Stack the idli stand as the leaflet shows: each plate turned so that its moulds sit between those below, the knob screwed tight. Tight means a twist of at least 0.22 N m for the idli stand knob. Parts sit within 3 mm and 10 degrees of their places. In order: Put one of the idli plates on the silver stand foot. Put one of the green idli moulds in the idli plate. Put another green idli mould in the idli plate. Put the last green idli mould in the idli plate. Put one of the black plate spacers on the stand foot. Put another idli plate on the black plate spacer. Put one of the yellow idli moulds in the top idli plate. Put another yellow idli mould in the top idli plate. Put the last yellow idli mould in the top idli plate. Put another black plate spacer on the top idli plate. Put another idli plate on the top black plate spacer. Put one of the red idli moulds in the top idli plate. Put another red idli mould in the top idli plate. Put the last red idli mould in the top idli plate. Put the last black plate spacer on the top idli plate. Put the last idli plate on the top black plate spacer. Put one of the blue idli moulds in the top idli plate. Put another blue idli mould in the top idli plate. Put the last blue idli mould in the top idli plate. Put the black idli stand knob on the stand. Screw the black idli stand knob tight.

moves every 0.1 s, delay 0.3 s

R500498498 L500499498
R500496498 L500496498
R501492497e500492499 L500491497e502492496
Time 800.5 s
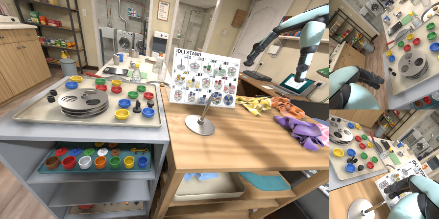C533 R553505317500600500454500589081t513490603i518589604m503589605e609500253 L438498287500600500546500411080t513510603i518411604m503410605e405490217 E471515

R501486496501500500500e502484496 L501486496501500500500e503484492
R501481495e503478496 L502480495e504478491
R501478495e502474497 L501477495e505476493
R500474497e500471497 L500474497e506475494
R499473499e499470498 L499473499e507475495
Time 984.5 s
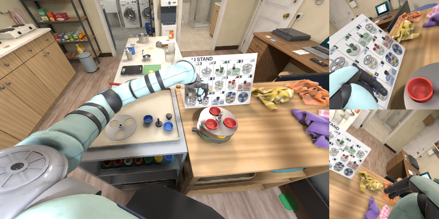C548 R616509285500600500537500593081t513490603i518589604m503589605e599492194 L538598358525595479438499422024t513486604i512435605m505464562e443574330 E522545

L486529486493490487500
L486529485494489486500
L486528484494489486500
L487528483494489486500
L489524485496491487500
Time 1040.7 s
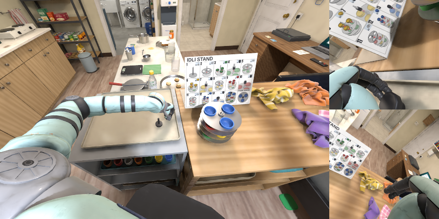C548 R616509285500600500537500593081t513490603i518589604m503589605e599492195 L499633363499600500443500418029t513483604i520441605m505441605e416575324 E522545

L521460491
L530458487
L535459486
L537461486
L537462485
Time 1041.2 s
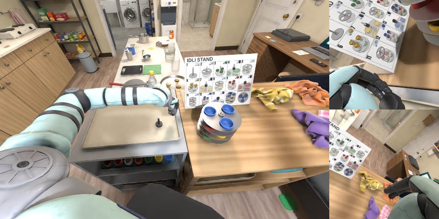C548 R616510285500600500537500593081t513490603i518589604m503589605e599492195 L507619361500600500443500418029t512483604i520442605m505442605e419569328 E522545

L537462484
L538463484
L540466483
L542470482
L544478482
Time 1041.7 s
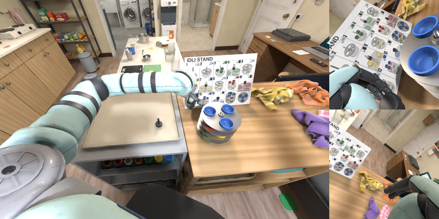C548 R616510285500600500537500593081t513490603i518589604m503589605e599492195 L527598353499600500443500418029t512483604i520442605m505442605e437560334 E522545

L545489482t502488498
L539501484
L528511488
L515512493501500498500
L504505497
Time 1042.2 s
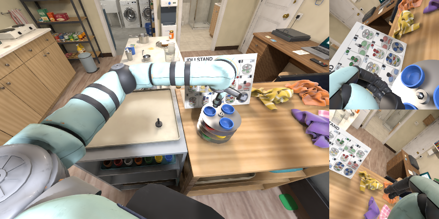C548 R616510285500600500537500593081t513490603i518589604m503589605e598492195 L552587344499600499443499418029t513483604i520441605m505442605e462551333 E522545

hold
hold
hold
L499499499
hold
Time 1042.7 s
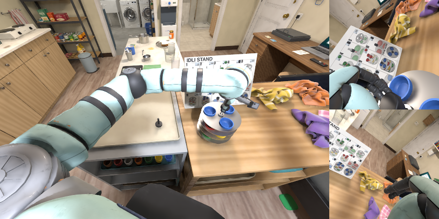C548 R615510285500600500537500593081t513490603i518589604m503589605e598492195 L558591341500600500443500418029t513483605i520441605m505442605e470553331 E522545

L498499499
hold
L498499500
hold
hold
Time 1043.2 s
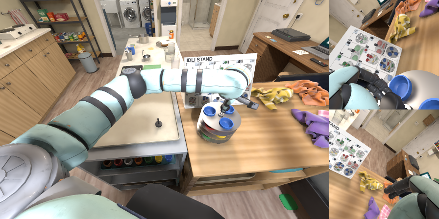C548 R616510285500600500537500593081t513490603i518589604m503589605e598492195 L558592341500600500443500418029t513483605i520441605m505442605e470554331 E522545

hold
L499501499
L499503500
L498504500
L498504499
L499504499500500501500
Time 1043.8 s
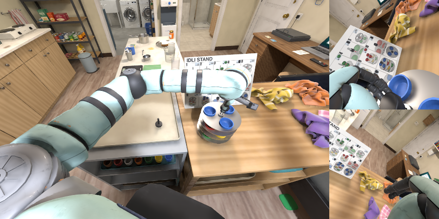C548 R616510285500600500537500593081t513490603i518589604m503589605e598492195 L558593341500600500443500418029t513483605i520441605m505442605e470554331 E522545

L499504500
L499503499
hold
hold
L499499498500521500500
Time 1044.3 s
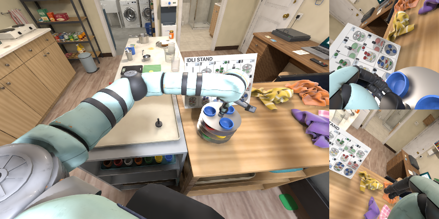C548 R616510285500600500537500593081t513490603i518589604m503589605e598492195 L558596342499600500444500417029t513483605i520441605m505442605e470556330 E522545

L499499498499542500500
L498499499499549499500
L498499499499550499500
L498499499500550499500
L499499499500550499500
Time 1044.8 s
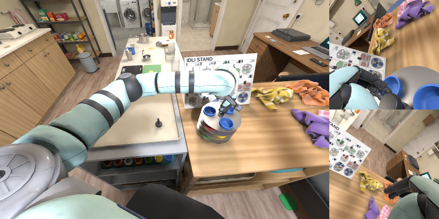C548 R616510285500600500537500593081t513490603i518589604m503589605e599492195 L558596342499600500416499446029t513483605i520441605m505442605e466558331 E522545

L499499499499549499500t499489498m500505499
L498499499499549499500
L498499499500550500500
L499499500500546500500t499492499i499506499m500504499
L499499499500527500500t500497500i500502500m500502500
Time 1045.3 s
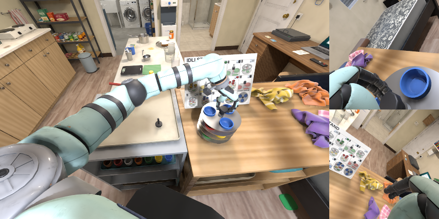C548 R616510285500600500537500593081t513490603i518589604m503589605e599492195 L558596342499600500407499537029t514483605i520441606m505441605e468562330 E522545

L498499499501508500500t500501500i500499500m500499500
L498499500501499500500t500501500i500498500m500498500
Lt500501500i500498500m500497500
Lt500502500i500497500m500497500
Lt499505500i500493500m500494500
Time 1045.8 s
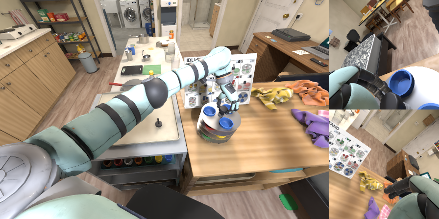C548 R615510285500600500537500593081t513490603i518589604m503589605e598492195 L558596342500600500438500579031t514484605i520440606m505441606e485556322 E522545

Lt499503500
L498498499i500496500
L498498499500496500500i500500499
L498498500500477500500
L497498500501457500500
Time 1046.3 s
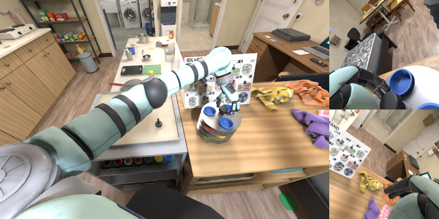C548 R616510285500600500537500593081t513490603i518589604m503589605e598492195 L558596342500600500437500578041t514488605i520433606m505434605e485557322 E522545

L496499499500449500500
L497499498500447499500
L499498498500447499500
L500498498500448499500
L500499498500448499500e502489502
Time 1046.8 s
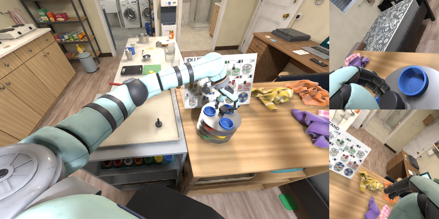C548 R615510285500600500537500593081t513490603i518589604m503589605e599492194 L558596342498600500403498524041t513488605i520434605m505434605e469562329 E522545

L499499499500447499500
L499498499500447500500
L499497500501447500500
L499498499501447501500
L499498499501451501500t499497500i500502501m501503500
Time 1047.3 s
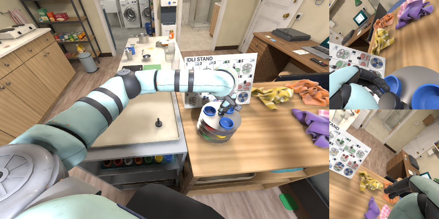C548 R616509285500600500537500593081t513490603i518589604m503589605e598492195 L558596341500600499428499431041t513488605i520434605m505434605e465555332 E522545

L498498498501470501500t499495500i500505501m501505500
Lt499494500m500505500
L496499499t500494500i500506500m500505500
L497499499500500500500t500496499i500502499m500502499
L498499499t501492498i499504499m500504499
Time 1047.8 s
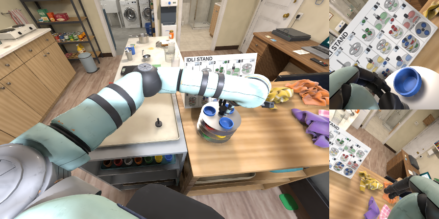C548 R615509285500600500537500593081t513490603i518589604m503589605e598492195 L558596342500600500496500400036t513485605i520437606m506437605e481548326 E522545

L498499499500505500500t501486496i499507498m500506498
L499499499500523500500t501484496i499508498m500507498
L498498499500542500500t500484496i499509498m500508498
L498498499500551499500
L498499500499553499500
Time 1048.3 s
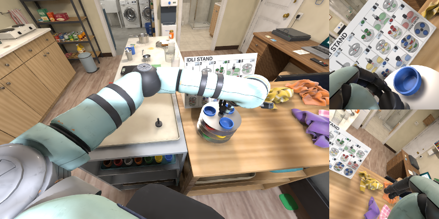C548 R615509285500600500537500593081t513490603i518589604m503589605e598492195 L557596341500600500488500401029t513481604i520439605m505439605e481548326 E522545

L498498499499554500500
L499498499500553500500
L499498499500553499500
L498498499499553499500
L499498499499553499500
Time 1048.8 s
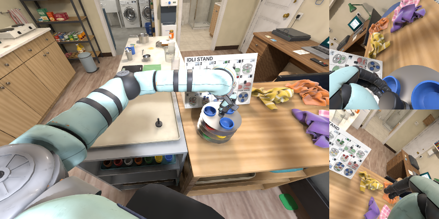C548 R616509285500600500537500593081t513490603i518589604m503589605e599492194 L558596341499600500412499453029t513480604i520439605m506439605e464557332 E522545

L499498499499553499500
L499498499500553500500
L499498499501549500500t501489498i499507499m500506498
L499498498500530499500t500496500i500502500m500502500
L498498498500505500500t499500500i500499500m500499500
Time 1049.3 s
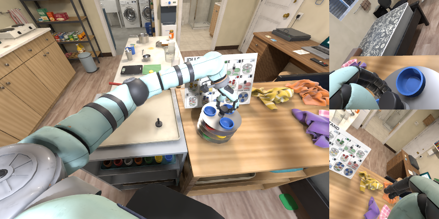C548 R616509285500600500537500593081t513490603i518589604m503589605e599492194 L558596341500600500414500550028t512481604i520439605m506439605e470561329 E522545

L498498499501478501500t499500500i500498500m500498500
L497499500501457501500t500500499i500497500m500497500
L497499499501449500500t501501500i500497500m500497500
L498498499500447499500t501505500i500495500m500495500
L499499498500447499500i500495500
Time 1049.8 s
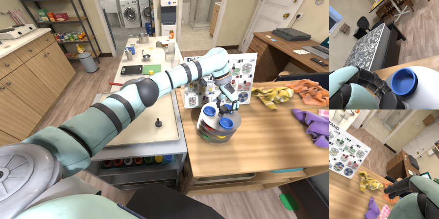C548 R615509285500600500537500593081t513490603i518589604m503589605e598492195 L557596341499600500420499561032t511483605i520438605m506438605e478559326 E522545

L499499498500447499500i500497500
L499498499500447499500i500499500
L499498499500447500500i500501500
L499498499500447500500
L499498499501447500500m500501500
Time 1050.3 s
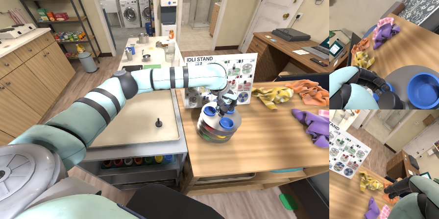C548 R616509285500600500537500593081t513490603i518589604m503589605e599492195 L557596341499600500406499465042t512488605i520433605m506433605e462557333 E522545

L499498500501447500500
L499498500501451501500t500497500i500503500m500503500
L499497499501470501500t500495500i500505500m500505500
L498497499501490501500i500505500m500505500
Lt500495500i500505500m500505500
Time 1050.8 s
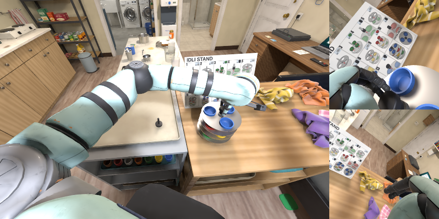C548 R616509285500600500537500593081t513490603i518589604m503589605e598492195 L558596341501600499479499402042t512488605i520434605m506434605e475547329 E522545

Lt500495500i500504500m500504500
L498499499500501500500t500496499i499502499m500502499
L499499499500505500500t501490498i499504499m500504498
L499499499500523500500t501484496i499507498m499506497
L499498499500542500500
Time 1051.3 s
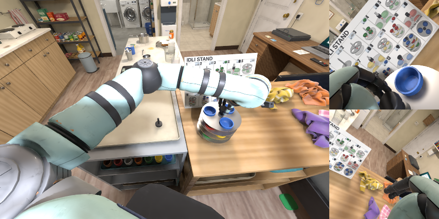C548 R615509285500600500537500593081t513490603i518589604m503589605e598492195 L557596341500600500496500400031t513483605i521439606m506440606e482545325 E522545

L498498499500551499500t501485496i499509498m500508498
L498499499500553499500
L499498499500553500500
L499498498499553500500
L499498498499553499500
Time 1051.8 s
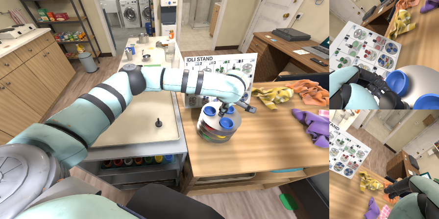C548 R615509285500600500537500593081t513490603i518589604m503589605e598492195 L558596341500600500437500422028t513481604i520439605m505440605e470551331 E522545

L499498499499553499500
L498498499499553499500
L498498499500553499500
L499498499501552500500
L499498498500549500500t500488498i499507499m500507498
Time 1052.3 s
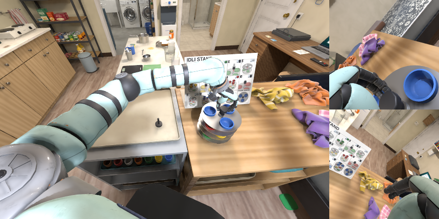C548 R616509285500600500537500593081t513490603i518589604m503589605e599492194 L558596341499600500401499512028t513481604i520440605m505440605e463558332 E522545

L498498498500531500500t500496499i500503499m500502499
Lt499500500i500499500m500499500
Lt500501500i500498500m500498500
Li500497500m500497500
Lt500501500i500497500m500497500
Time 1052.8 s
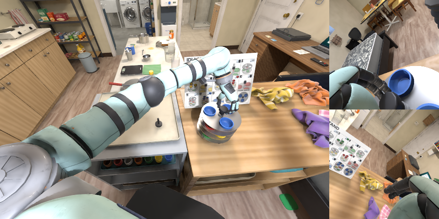C548 R615509285500600500537500593081t513490603i518589604m503589605e598492194 L557596341500600500437500578030t513482604i520440605m505440605e483556324 E522545

Lt500503500i500496500m500496500
Li500498500
Lt500503500
L498498499500498499500t500502500i500499500m500499500
L498498499500481500500t500502500
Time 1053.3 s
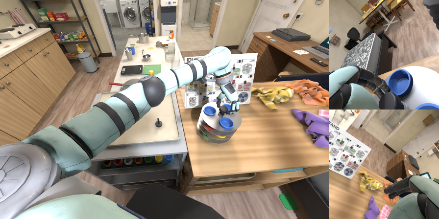C548 R615509285500600500537500593081t513490603i518589604m503589605e598492195 L558596341500600500437500578036t513484604i520435605m505435605e484556323 E522545

L498499499500461500500
L497499499500450499500
L497498499500447499500
L498498498500447499500
L499499498500447499500
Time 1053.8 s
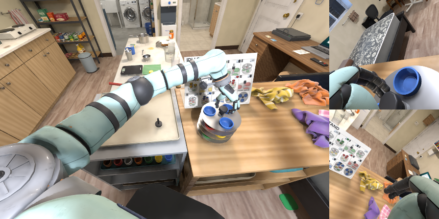C548 R615509285500600500537500593081t513490603i518589604m503589605e598492195 L557596341499600501412499547040t513487604i520434605m505434605e473559328 E522545

L500499498500447499500
L500498498500448499500
L499498499500447500500
L499498500500447500500
L499498500501447500500
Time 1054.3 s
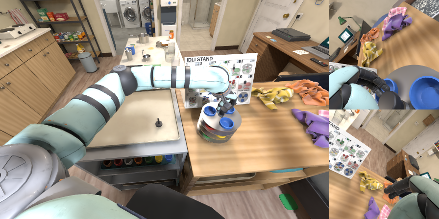C548 R616509285500600500537500593081t513490603i518589604m503589605e599492195 L557596341499600500413499450041t513487604i520434605m505434605e462553333 E522545

L499498499501448501500t500498500i500501500m500501500
L499498498501465501500t500495500i500504500m500505500
L499499498
L499500499t500495500i500504500m500505500
L498499500t500496500i500504500m500500501
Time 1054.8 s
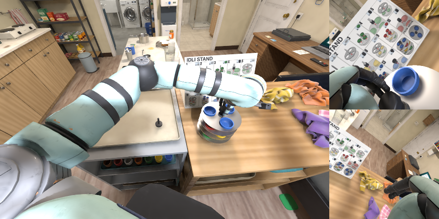C548 R616509285500600500537500593081t513490603i518589604m503589605e598492195 L558596341501600500492500400040t513487604i520435605m505434605e479544327 E522545

Lt500498500i500500501m500501500
L499498499500502500500t500494499i500502500m500503499
L499499499500519500500t500489498i499504499m500505498
L498499499500540500500
L498499499499550499500t501488497i499506499m500507498
